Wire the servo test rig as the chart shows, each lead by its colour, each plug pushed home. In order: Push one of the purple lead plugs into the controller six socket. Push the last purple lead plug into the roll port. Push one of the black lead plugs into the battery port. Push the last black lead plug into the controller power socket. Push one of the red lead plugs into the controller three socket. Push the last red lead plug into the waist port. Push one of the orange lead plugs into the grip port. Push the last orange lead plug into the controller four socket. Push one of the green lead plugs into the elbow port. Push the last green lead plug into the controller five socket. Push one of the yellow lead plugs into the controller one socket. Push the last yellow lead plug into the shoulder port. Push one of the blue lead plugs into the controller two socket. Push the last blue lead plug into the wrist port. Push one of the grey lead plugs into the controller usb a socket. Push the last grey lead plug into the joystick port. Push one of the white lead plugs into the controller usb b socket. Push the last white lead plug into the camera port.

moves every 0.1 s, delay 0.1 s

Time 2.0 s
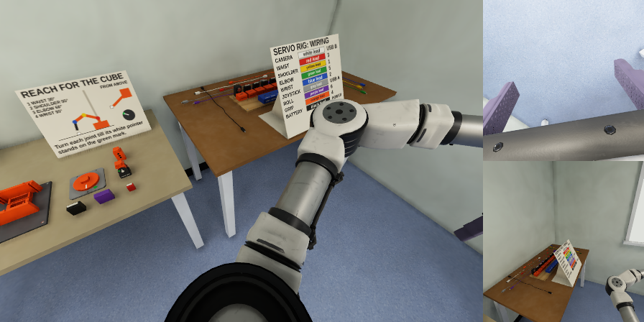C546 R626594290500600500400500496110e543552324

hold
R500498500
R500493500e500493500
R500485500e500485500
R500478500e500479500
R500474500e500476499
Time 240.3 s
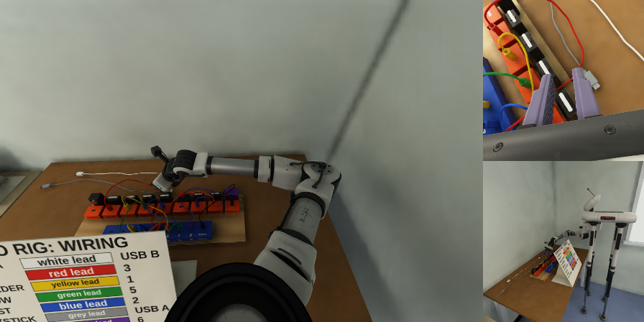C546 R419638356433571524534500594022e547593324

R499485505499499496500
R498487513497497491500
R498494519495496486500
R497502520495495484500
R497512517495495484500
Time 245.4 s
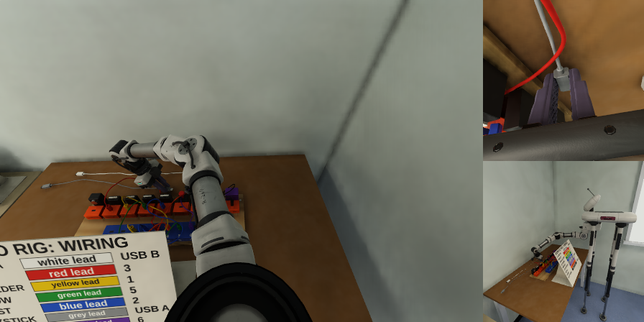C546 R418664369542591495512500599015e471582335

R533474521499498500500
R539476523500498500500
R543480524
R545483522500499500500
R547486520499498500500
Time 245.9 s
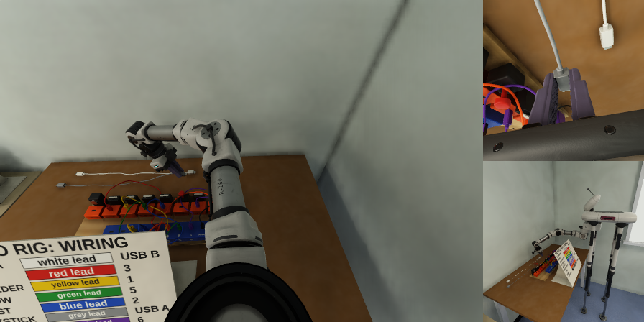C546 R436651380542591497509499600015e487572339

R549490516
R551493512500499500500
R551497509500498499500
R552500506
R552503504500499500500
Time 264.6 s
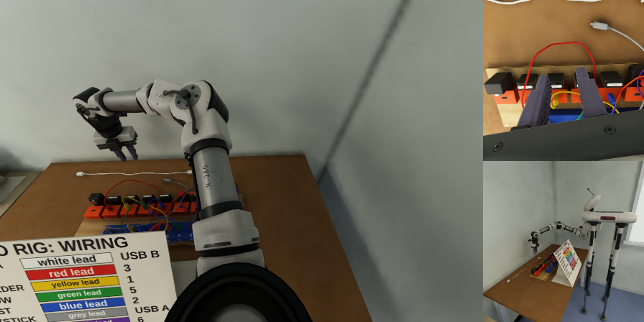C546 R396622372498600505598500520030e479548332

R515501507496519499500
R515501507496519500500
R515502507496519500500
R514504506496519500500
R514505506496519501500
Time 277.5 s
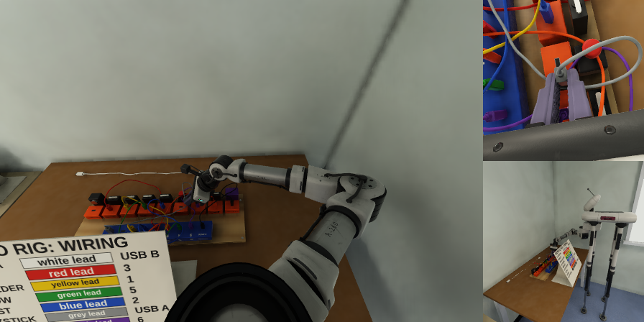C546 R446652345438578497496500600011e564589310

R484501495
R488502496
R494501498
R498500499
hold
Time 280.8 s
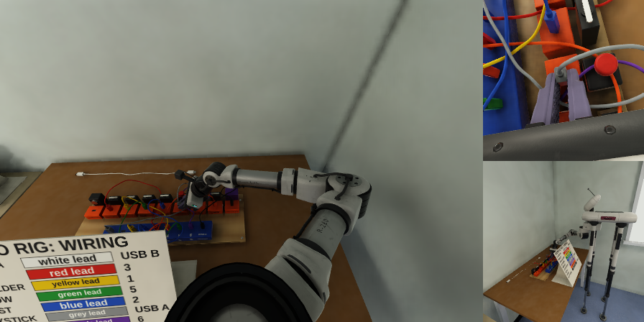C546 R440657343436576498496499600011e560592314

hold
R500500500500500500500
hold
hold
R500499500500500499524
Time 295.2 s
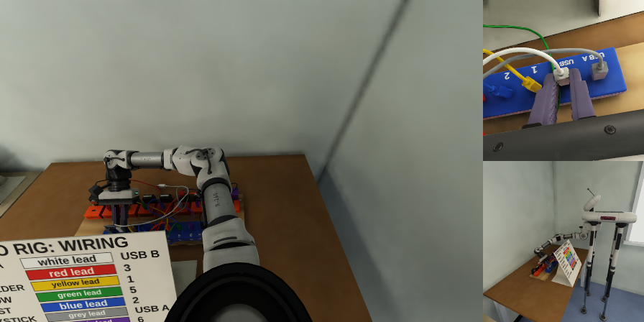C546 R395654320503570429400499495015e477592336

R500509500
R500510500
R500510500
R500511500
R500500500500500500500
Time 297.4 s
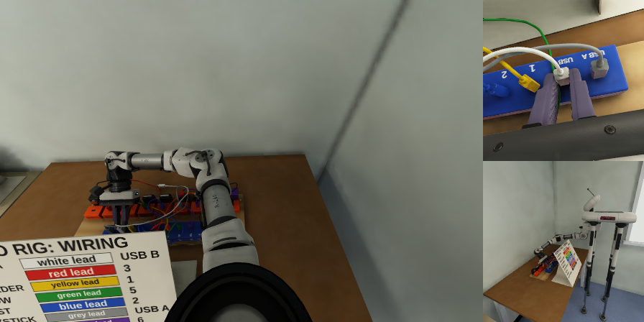C546 R395655319503570428400500495015e477594335

hold
R500499500501500500515
hold
hold
hold
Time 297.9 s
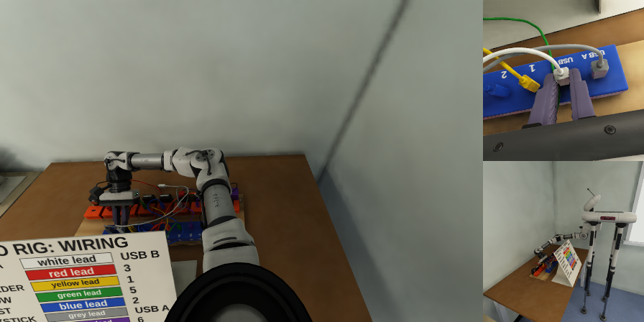C546 R395655319503571429400500495015e477594335

hold
hold
R500499501501500500500
R500495505502501500500
R500490509504502500500
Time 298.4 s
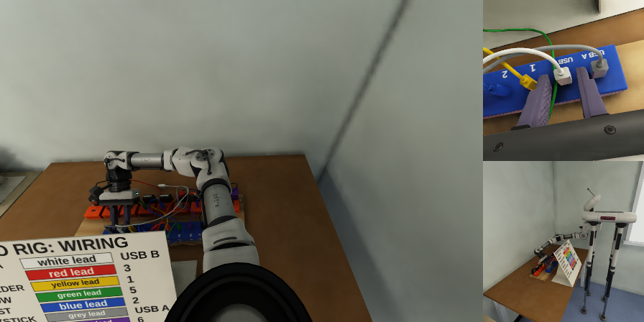C546 R395655320503571430400500496030e477593335

R500486512509506500500
R500482513514509500500
R500479512515512499500
R500478509514513498500
R500481505513514498500
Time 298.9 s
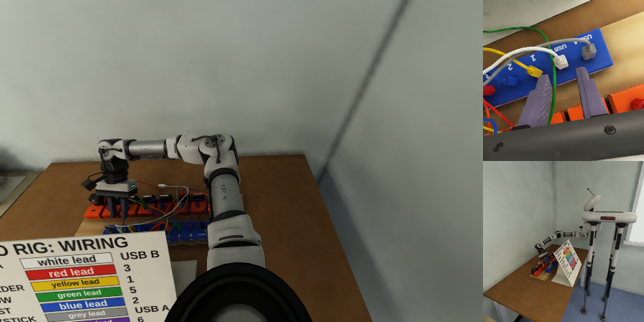C546 R395646326494584446401500511030e484583338

R499486502513515498500
R499488502511516497500
R499488502510516496500
R499489504509517496500
R498490506509517496500
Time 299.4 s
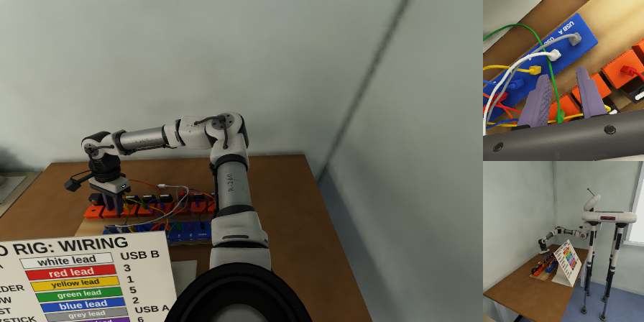C546 R394638327487594469408500539030e490568339

R497492508508517496500e496474495
R496493509507517496500
R496494510506518495500
R496496511505518495500
R495497511505518495500
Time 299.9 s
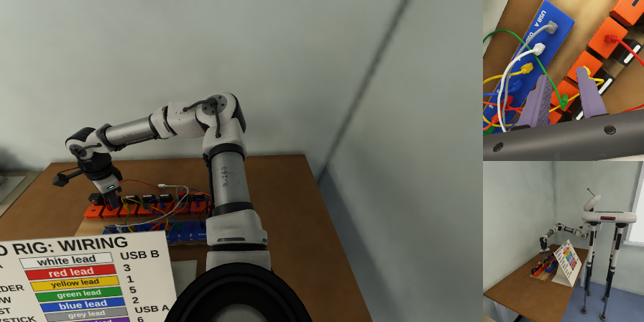C546 R393634332488598486426500567030e488555336

R495498511505518495500
R495498511504518495500
R496499511503519495500
R496498511503519495500
R496499511503519495500
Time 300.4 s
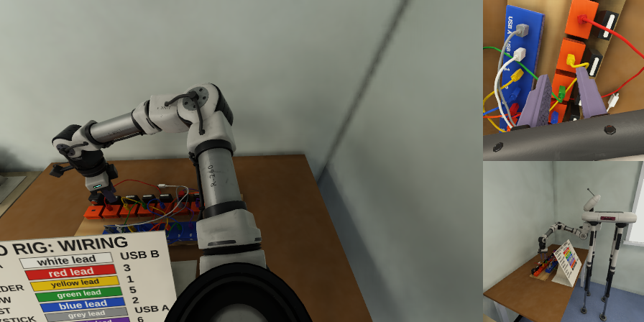C546 R390633338494600496453500588030e481549333

R495500511502519495500
R495500512501519495500
R496500512501518495500
R497500512501518496500
R497500511501519496500
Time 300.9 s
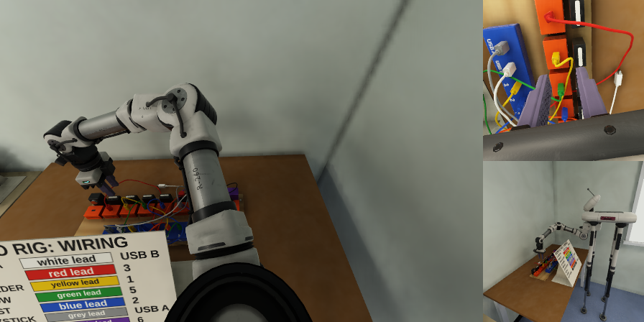C546 R388633344503600500487500599030e472549331

R497500511500519496500
R497500512500519496500
R499500512500519496500
R500500512499519496500
R500500512499519497500
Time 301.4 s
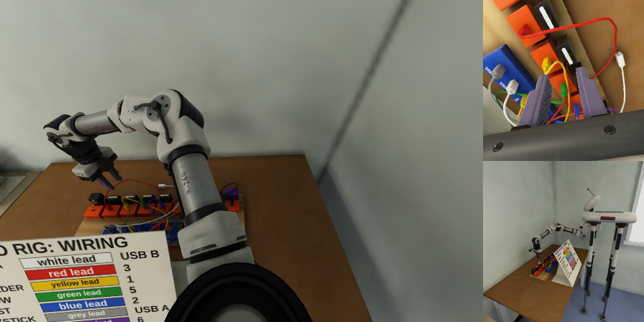C546 R387633351510599498523500597030e466551329

R501500512499519497500
R502501511499518497500
R502501506499511498500
hold
hold
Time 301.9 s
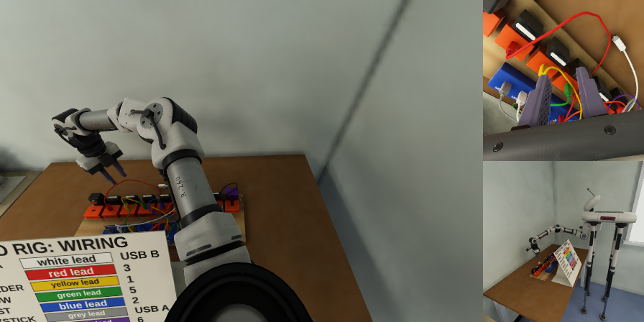C546 R387633356513599492549500587030e462554328

R502499505500508499500
R504500510499517498500
R505501512499520498500
R506500511498519498500
R507500509498519498500e500501501
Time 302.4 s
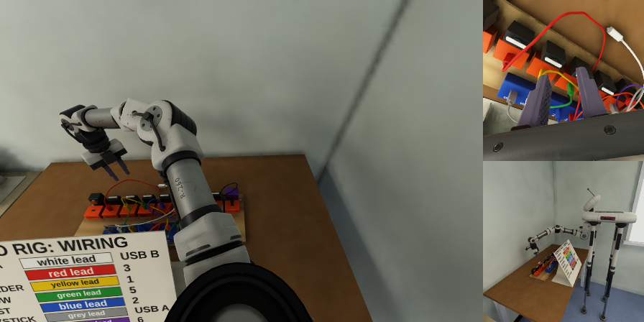C546 R389633360513598488568500574030e461556329

R508500509498519498500
R508500509498519499500
R509501508498520499500
R510500507498520499500
R510499507498519499500
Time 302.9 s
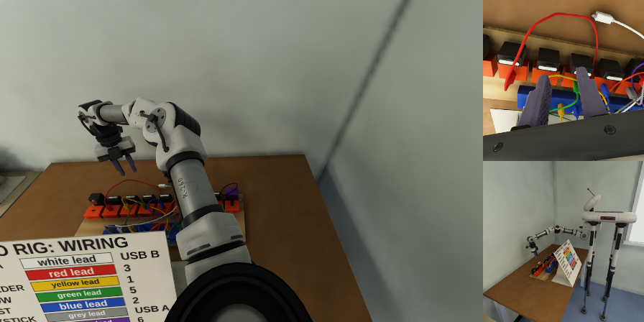C546 R393633364510597480590500544030e463558330

R510500507498519499500
R511500507498519499500
R511500506499519500500
R510500506499520500500
R510501505498520500500
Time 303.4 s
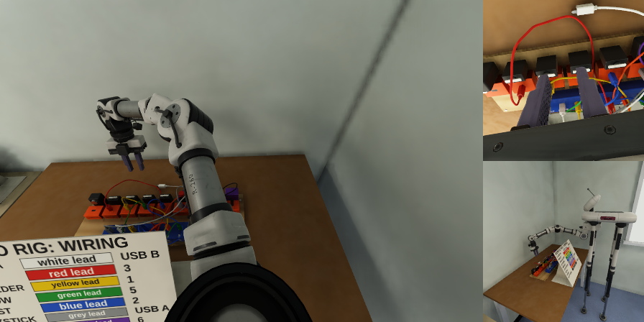C546 R399633368502597475600500510030e469557332

R511503505498519500500
R511503506498519500500
R510503506498519500500e519501505
R510504506499520501500e522501505
R510505505499520501500
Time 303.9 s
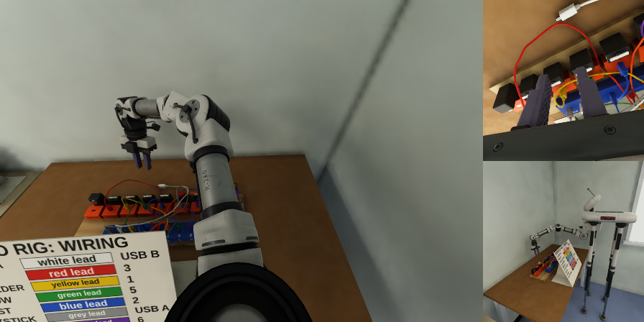C546 R405634371492596473596500473030e478556335

R509506505499519500500
R508507504499519500500
R507508504499519501500
R507509504499520501500
R506510503499520501500
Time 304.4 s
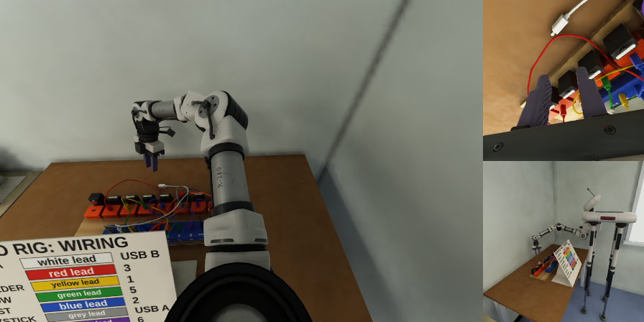C546 R409638373482595476580500440030e488555336

R506511503499519501500e516501502
R504511503499519501500e515504502
R503512502499519501500e513502501
R502511501500520501500e511498500
R502511501500520500500e510499500
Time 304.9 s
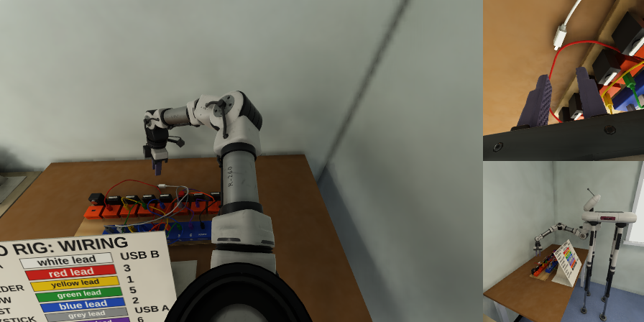C546 R411644374472594483553500415030e496555337

R501512501499519500500e510503501
R500513500499519501500e507501500
R500512500500520501500e505496499
R501511500500519500500e506499500
R500511500500516500500e503501500
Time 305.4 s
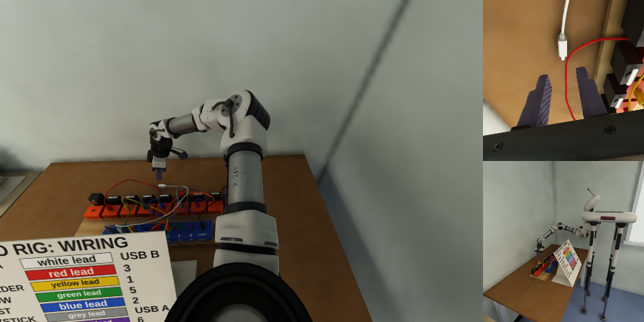C546 R412651375467594494519500402030e500555337

R500512500500512501500
R499507500
R500502500500502500500
hold
hold
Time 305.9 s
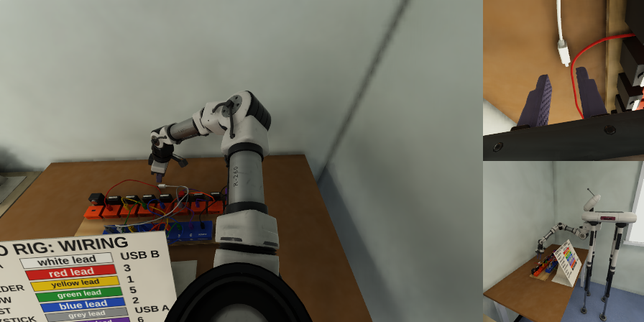C546 R412654375466594498504500400030e500555337

R498505499500500504491
R496510499500500509500
R496513499500500513500
R497512499499500516500
R498512498499501518500
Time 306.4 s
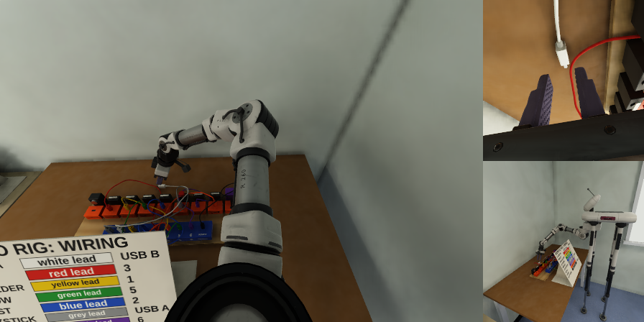C546 R410659374453588498504500400021e505560338

R498512499500501518500
R498512500500501518500
R499512500500501517500
R500512500500501514500
R500511500500500511500
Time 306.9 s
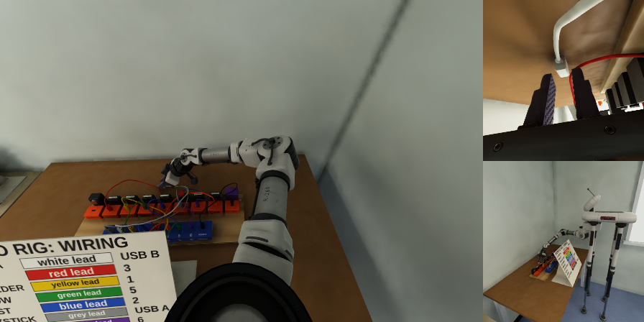C546 R409665374427569498503500400021e522583336

R500507500500500506500
R500503500
hold
hold
R500500500499500500479
hold
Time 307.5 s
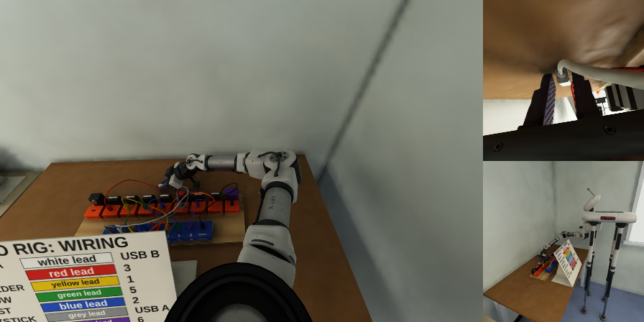C546 R409668374423563498503501400021e526594333

hold
hold
hold
hold
R500499500
R500492500501498500500
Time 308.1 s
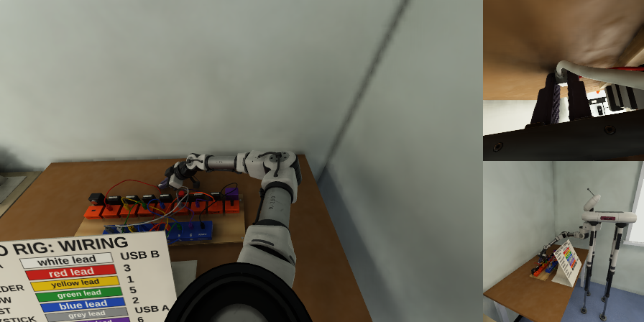C546 R409667374423563498503500400011e526594333

R500485500501495498500
R500478500500490495500
R500475499500486493500
R500473500501483492500
R500473500502483492500
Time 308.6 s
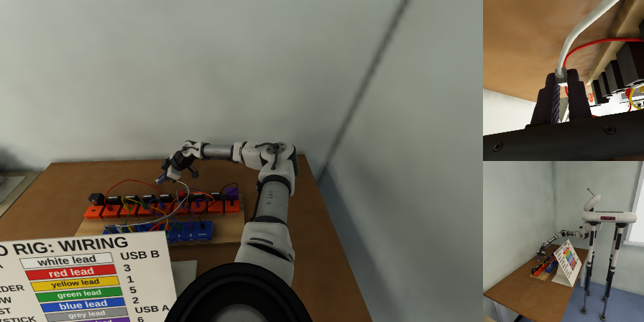C546 R409658374429569486519500402011e523587335

R499474500503483492500
R499476500503483492500
R499476500503482492500
R499477500504482492500
R497477500505483492500
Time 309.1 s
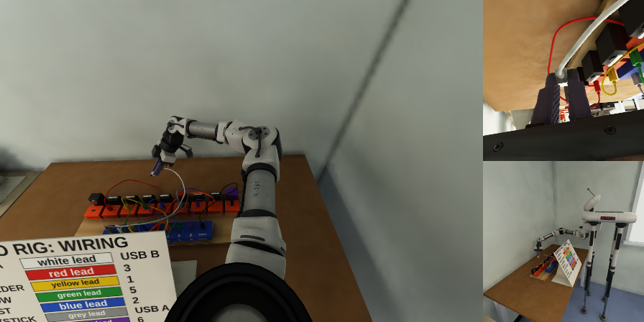C546 R409644374447580470550500413011e512577338

R496476499505483493500
R495477499505483494500
R494478500506483494500
R491479500507483494500
R489479500507483494500
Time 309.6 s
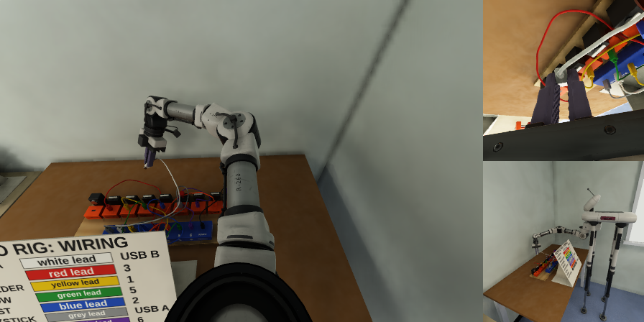C546 R407631374468588465575501433011e497568339

R486481500507483495500
R484484499507483495500
R482487499508483495500
R479490499508483496500
R478493499508483497500
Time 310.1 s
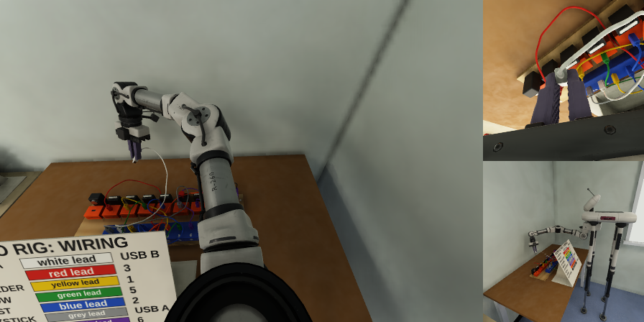C546 R398622373487595471592500461011e479562336

R477496500508483498500
R477498499509483498500
R476500498509483499500
R476500496509483499500
R477500494509483500500
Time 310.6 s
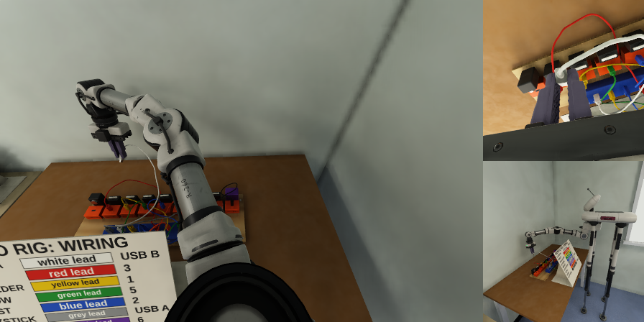C546 R386621373498599483600500492011e461561330

R478500493509483500500
R479500491509483501500
R480500488508483502500
R481500486508483502500
R482499484508483502500
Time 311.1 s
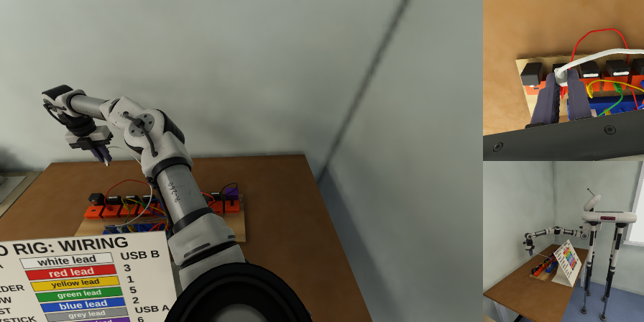C546 R374621368500600499597500524011e455559326

R484499482508483503500
R487500481508484504500
R488500480508484505500
R489500479507483505500
R490501479506483505500
